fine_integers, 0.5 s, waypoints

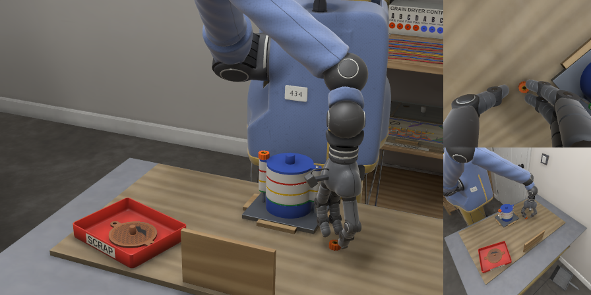R 717 95 63, 0 0 -100, -87 -48 0, 31, tips 0 -27 177, 15 26 178, -15 26 178. Base. Camera 2094 104 874, -90 -17 -41, -18 98 -1
71701,9457,6299,27048,-15945,39,3103,0,-2737,17654,1517,2588,17805,-1517,2643,17835,0,0,0

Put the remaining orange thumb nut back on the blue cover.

70328,9210,4872,27263,-15619,130,3109,0,-2744,17587,1517,2579,17811,-1517,2633,17841,3,5,1
